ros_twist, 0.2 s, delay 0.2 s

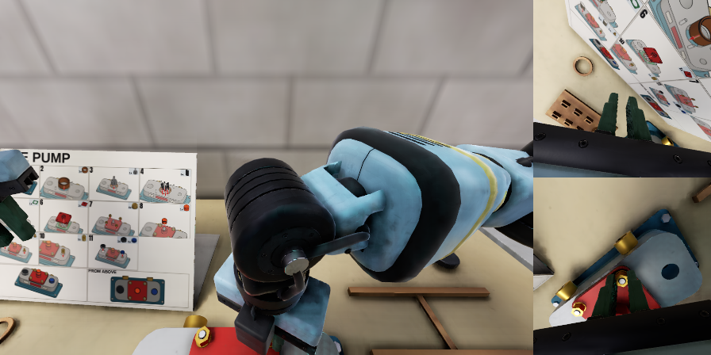R 347 -4 101, 0 0 -100, -44 -90 -1, 16. L 441 386 185, 1 0 -100, 50 -87 0, 14. Base. Camera 236 0 409, 86 0 -51, 0 -100 0

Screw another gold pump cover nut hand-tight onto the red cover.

right_twist: {linear: {x: 0.000, y: 0.000, z: 0.000}, angular: {x: 0.00, y: -0.02, z: -2.05}}
right_gripper: {position: 0.000}
left_twist: {linear: {x: 0.000, y: 0.000, z: 0.000}, angular: {x: 0.00, y: 0.00, z: 0.00}}
left_gripper: {position: 0.014}
cmd_vel: {linear: {x: 0.000, y: 0.000}, angular: {z: 0.00}}
